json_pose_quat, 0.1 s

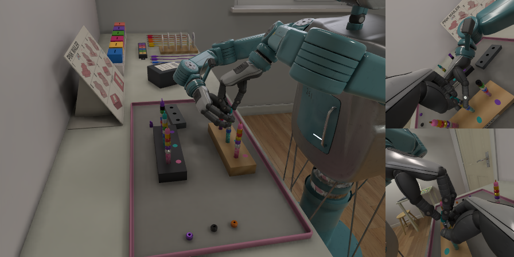R 436 1 120, -77 41 -50, 47 88 0, 8, tips 16 34 124, 23 55 124, 6 59 125. L 435 -2 165, 0 0 -100, -100 1 0, 2, tips 15 -38 124, 24 -54 125, 7 -55 126. Base. Camera 686 693 547, -17 -83 -54, -98 18 3
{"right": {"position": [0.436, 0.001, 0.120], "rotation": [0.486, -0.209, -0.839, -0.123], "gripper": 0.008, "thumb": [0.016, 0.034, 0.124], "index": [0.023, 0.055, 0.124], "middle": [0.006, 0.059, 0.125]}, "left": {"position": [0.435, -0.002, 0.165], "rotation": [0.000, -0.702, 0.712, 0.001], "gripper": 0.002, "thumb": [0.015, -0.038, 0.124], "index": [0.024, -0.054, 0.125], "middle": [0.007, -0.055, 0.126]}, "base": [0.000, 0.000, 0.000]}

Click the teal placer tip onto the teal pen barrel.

{"right": {"position": [0.436, 0.000, 0.120], "rotation": [0.487, -0.209, -0.839, -0.122], "gripper": 0.000, "thumb": [0.017, 0.050, 0.119], "index": [0.022, 0.050, 0.123], "middle": [0.006, 0.049, 0.121]}, "left": {"position": [0.435, -0.002, 0.156], "rotation": [0.000, -0.702, 0.712, 0.002], "gripper": 0.000, "thumb": [0.015, -0.044, 0.122], "index": [0.023, -0.052, 0.124], "middle": [0.006, -0.050, 0.123]}}
